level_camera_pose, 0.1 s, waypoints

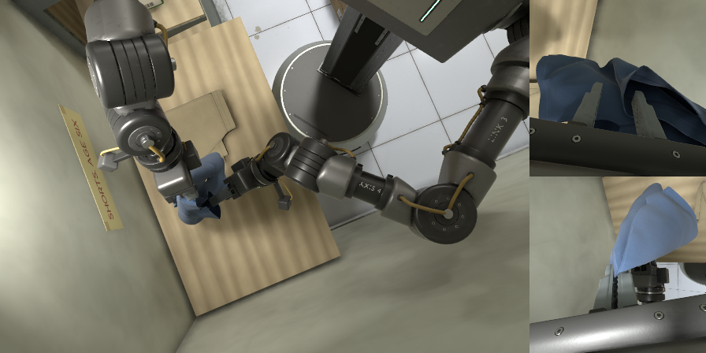R -131 695 22, 17 89 -42, -34 46 82, 3. L -97 899 14, -70 60 -40, -52 -80 -29, 40. Base. Camera 1226, 0 100 7, 100 0 0
R467674256517589458466546582003 L476725254430560460448420471040 B500500500

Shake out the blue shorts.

R467674255517589458466546582005 L471729251430559460448419471040
